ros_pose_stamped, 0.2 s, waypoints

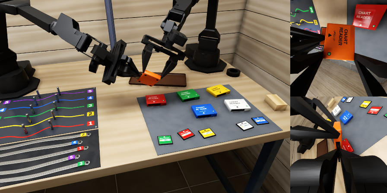R 353 43 942, -7 76 -65, 73 -41 -55, 2. L 382 94 954, 31 -49 -82, 15 87 -46, 59. Camera 973 -65 1261, -82 18 -55, 23 97 -2
right_pose: {position: {x: 0.3528, y: 0.0428, z: 0.9420}, orientation: {x: -0.827, y: -0.374, z: -0.137, w: 0.396}}
right_gripper: {position: 0.0022}
left_pose: {position: {x: 0.3820, y: 0.0937, z: 0.9536}, orientation: {x: 0.032, y: 0.952, z: -0.249, w: 0.173}}
left_gripper: {position: 0.0592}

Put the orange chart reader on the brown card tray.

right_pose: {position: {x: 0.3554, y: 0.0426, z: 0.9425}, orientation: {x: -0.827, y: -0.374, z: -0.140, w: 0.396}}
right_gripper: {position: 0.0000}
left_pose: {position: {x: 0.3847, y: 0.0934, z: 0.9544}, orientation: {x: 0.033, y: 0.951, z: -0.251, w: 0.178}}
left_gripper: {position: 0.0491}
